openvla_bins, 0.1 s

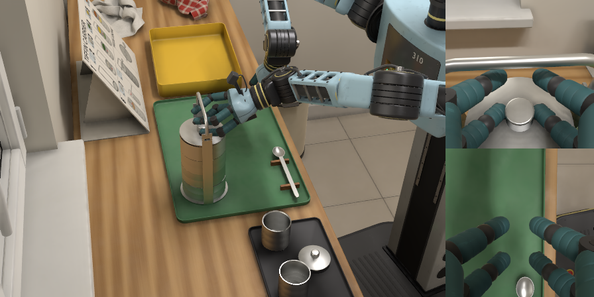R 121 -145 1729, -8 48 87, 98 -14 16, 16, tips 19 -16 131, 19 16 131, -19 16 131, -19 -17 132. L -51 -65 1504, -92 36 17, -12 -65 75, 21, tips 19 18 131, 19 -19 131, -19 -19 131, -19 20 131. Base. Camera 1151, 0 -76 -65

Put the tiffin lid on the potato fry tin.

128 128 128 128 128 128 37 128 128 128 128 128 128 128 128 128 128 128 128 127 128 129 129 130 126 47 128 128 128 128 128 128 128 128 128 128 128 128 128 128 128
